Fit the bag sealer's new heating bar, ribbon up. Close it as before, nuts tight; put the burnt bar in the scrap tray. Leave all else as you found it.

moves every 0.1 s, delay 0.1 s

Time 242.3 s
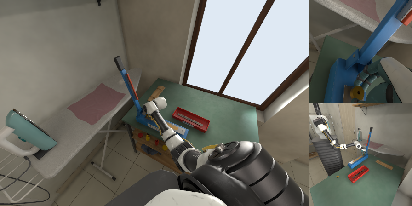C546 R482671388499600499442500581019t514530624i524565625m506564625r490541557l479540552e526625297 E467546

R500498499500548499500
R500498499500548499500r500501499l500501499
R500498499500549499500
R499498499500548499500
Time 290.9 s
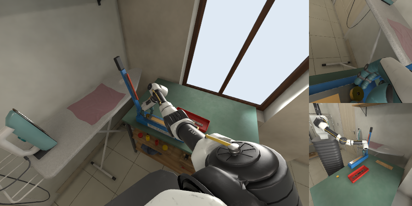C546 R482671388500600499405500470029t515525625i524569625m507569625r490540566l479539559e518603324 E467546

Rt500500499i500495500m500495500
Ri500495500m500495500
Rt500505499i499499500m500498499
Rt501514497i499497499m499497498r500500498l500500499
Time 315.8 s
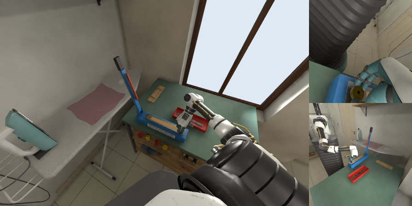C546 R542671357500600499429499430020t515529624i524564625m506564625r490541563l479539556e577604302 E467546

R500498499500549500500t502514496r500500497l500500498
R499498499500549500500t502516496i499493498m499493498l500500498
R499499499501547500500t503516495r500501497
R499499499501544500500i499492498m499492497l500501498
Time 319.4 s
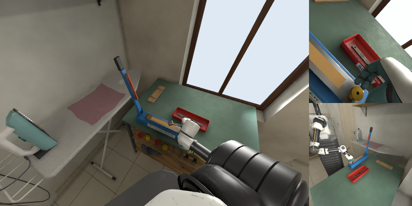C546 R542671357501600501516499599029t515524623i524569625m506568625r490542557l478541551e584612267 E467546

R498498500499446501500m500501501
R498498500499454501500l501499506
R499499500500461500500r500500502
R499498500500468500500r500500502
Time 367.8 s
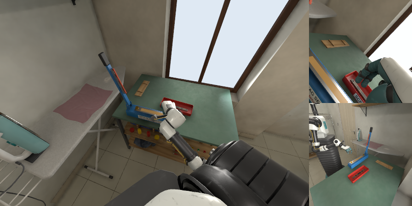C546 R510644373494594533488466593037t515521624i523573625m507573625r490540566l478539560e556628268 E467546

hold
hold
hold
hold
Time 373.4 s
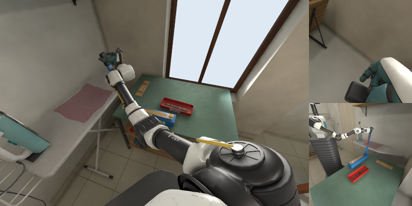C546 R421574421405500530530500595036t515511624i515582625m506544574r490540566l479539560e489600313 E467546

Rt500506500i500495500
hold
Ri500495500
Rt500504500i500495500
Rt500504500i500495500
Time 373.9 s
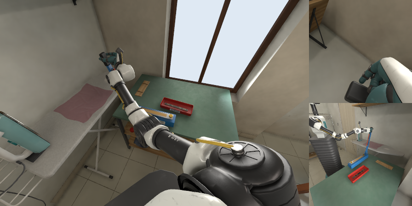C546 R421574421405500530530500595029t515516624i515577625m506544574r490540566l479539560e489600313 E467546

Ri500495500
Rt500504500i500495500
Rt500504500i500495500
Rt500504500i500498500
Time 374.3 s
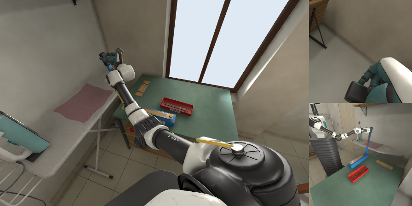C546 R421574421405500530530500595022t515520624i515572625m506544574r490540566l479539560e489600313 E467546

Rt500501500
Rt501511498i502488498m500500498r500500498l500500499
Rt502520495i503479494m500500497r500500497l500500497
Rt502525493i504474492m500500497
Rm500500497r500500497
Rt502526492i503474491m500500497r500500497l501501497
R499497498500500500500m500500497
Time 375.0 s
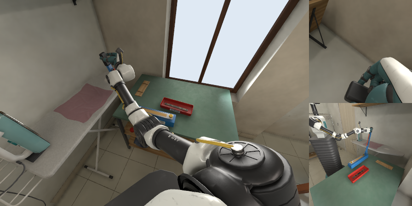C546 R421574421405500530530500595019t515523624i516570625m506544570r490540562l479539557e489600313 E467546

Rm500500497r500500497
R500498498m500500497r500500497l500500498
R505497497499500499500t504534488i506467487m500500497l500500498
R512494494499500496500t504535487i506465486m500500497r500501497l500500498
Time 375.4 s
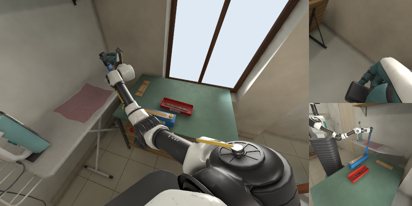C546 R421574421405500530530500595018t515523624i514570625m506544566r490540559l479540554e489600313 E467546

R525491490498500492500t504536486m500500497l500501498
R538488486496500487500i506464485m500501498
R549486482495500484500
R555488481495500482500m500501499r499502499l500501499
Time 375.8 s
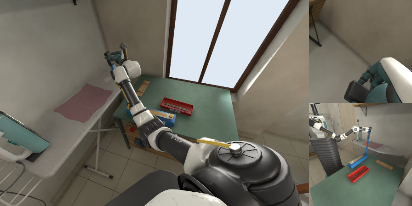C546 R431572418406513530530500595018t515524624i516570625m506544563r490541557l479541551e493603312 E467546

R558492480494500481500
R558496480494500480500
R558500480493499480500
R557504480493499480500
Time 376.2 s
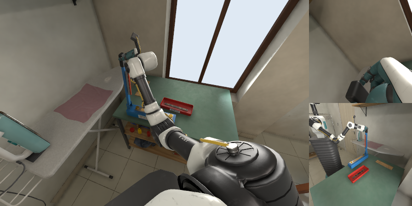C546 R453570411412537529531500595019t515523624i515570625m506545563r490543556l478542551e505607315 E467546

R557508480493500480500
R555512481494500480500
R554516481494500479500
R552519482493500480500
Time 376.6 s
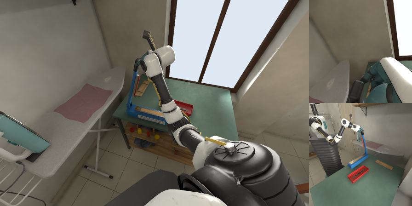C546 R475575404424560525531500595019t515523624i515569625m506545563r490543556l478542551e522609319 E467546

R551523482493500480500
R549526483493500480500
R547530483493500480500
R545533484493500480500
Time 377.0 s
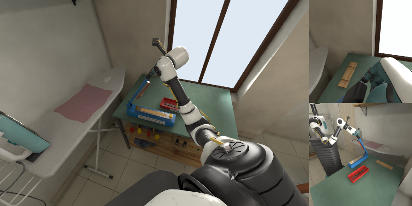C546 R495586397442580519531500595019t515523624i515569625m506545563r490543556l478542551e542608319 E467546

R542536485494500480500
R539539486494499480500
R536542487494500480500
R533545488493500480500
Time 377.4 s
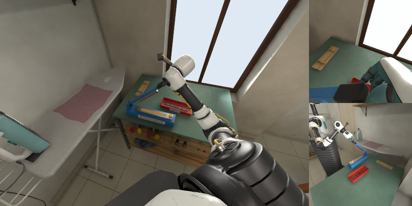C546 R512601392464593512530500595019t515523624i515570625m506545563r490543556l478542551e561606314 E467546

R531548489493500480500
R528551490493500480500
R524553491494500480500
R521555492494501479500
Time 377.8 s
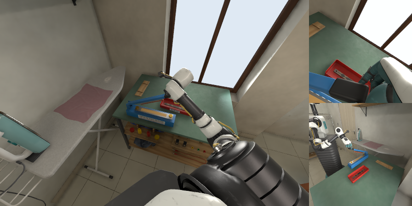C546 R524621388489599503530500595019t515523624i515569625m506545563r490543556l478542551e565610306 E467546

R517556493494501479500
R514558494493501480500
R510557496494500481500
R507555496494500482500
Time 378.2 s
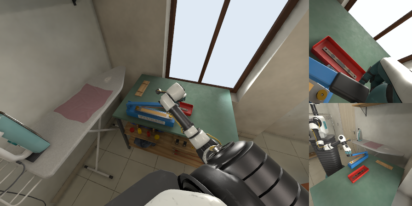C546 R532643386515599495531500595019t515523624i515569625m506545563r490543556l478542551e554621298 E467546

R504545497496500485500
R501533498497500488500
R500521499498500492500
R500512499
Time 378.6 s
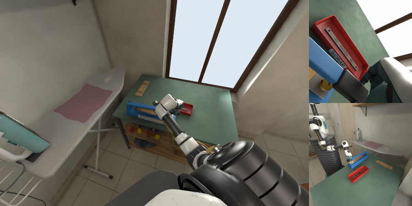C546 R534659385533594490530500595018t515524624i515570625m506545563r490543556l478542551e543626293 E467546

R500508499500500497500
R500507499500500498500
R499508499499500497500
R500510499
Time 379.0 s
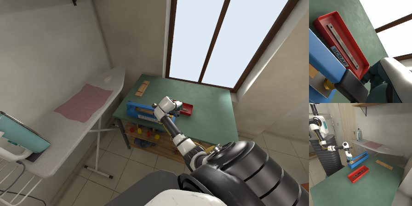C546 R535662385536593489530499595019t515523624i514569625m506545563r490543556l478542551e540626293 E467546

R500512499499501498500
R500513499499501498500
R500513499
hold
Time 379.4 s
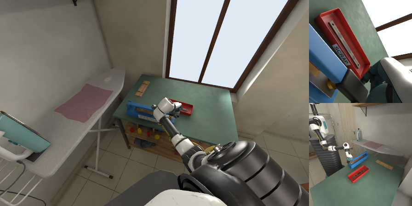C546 R535666385539591488531500595019t515523624i514569625m506545563r490543556l478542551e538626293 E467546

hold
R500501498t503527492i504475492
R500500499t501508499i501492499
R500499499t500498500i500501500
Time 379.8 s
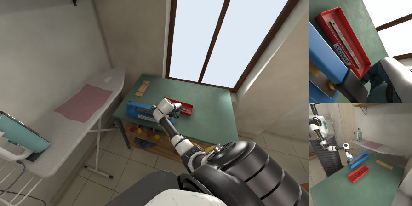C546 R535666385539591488531499595019t515523624i514569625m506545563r490543556l478542551e537626293 E467546

R500498499t500496500i500503500
Rt500495500i500505500m500500501
Rt500488500i500513500m500499505r500498503l500499501
R499497499t500491500m500498507r500498506l501498505
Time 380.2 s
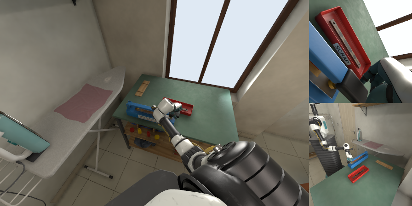C546 R535666385539591487531500595026t515518624i514573625m506545563r490543556l478542551e537626293 E467546

R498496499t501495500i501507500m500498508r500499505l500498504
R496491500m500500506r500500503l501498504
R493485501t500501500m500501505r500500502l500499505
R491477502r500500502
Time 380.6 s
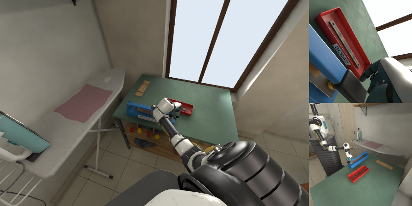C546 R534664385539591488531500595037t515511624i515583626m506543572r490541561l478539556e537626293 E467546

R489471502r500500502l500501503
R487460503r500500502l501501501
R487453503r500500502
R489452503r500500502
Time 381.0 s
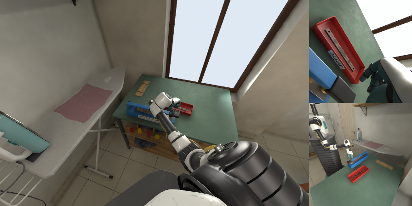C546 R530653386539591488531500595037t515511624i515583626m506544574r490541564l479539559e534625296 E467546

R492459502
R496475500r500499501
R500488499
hold
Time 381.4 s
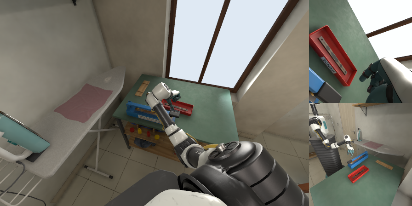C546 R527640387539591488531500595037t515511624i515583626m506544574r490540566l479539559e531623301 E467546

hold
hold
hold
hold
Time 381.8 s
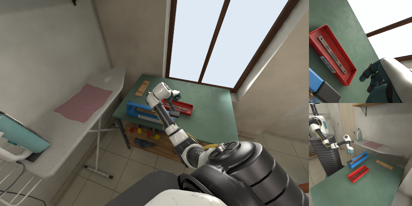C546 R528640387539591488531500595037t515511624i515583626m506544574r490540566l479539559e531623301 E467546

hold
hold
hold
hold
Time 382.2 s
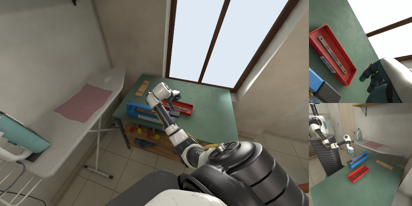C546 R528640387539591488531500595037t515511624i515583626m506544574r490540566l479539559e531623301 E467546

hold
hold
hold
hold
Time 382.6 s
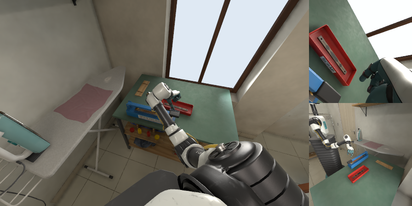C546 R528640387539591488531500595037t515511624i515583626m506544574r490540566l479539559e531623301 E467546

done
